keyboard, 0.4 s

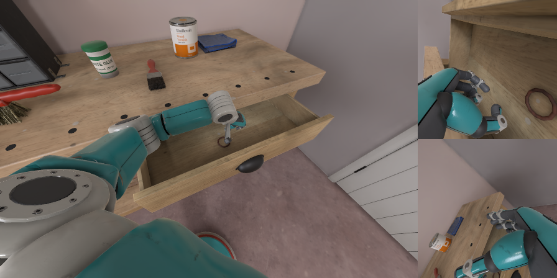R 290 45 91, -65 -7 75, 70 31 64, 63, tips 10 -8 81, 14 69 82, 3 70 83, -8 70 80, -19 69 68. L 82 357 324, -18 93 32, -95 -9 -29, 11, tips 11 -16 72, 11 -45 73, 4 -29 49, -6 -26 44, -14 -26 39. Camera 1247, 0 79 62, 100 0 0

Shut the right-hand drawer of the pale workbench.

R> d1 s1 L> d49 r40 s60 i8 e3 j10 x1
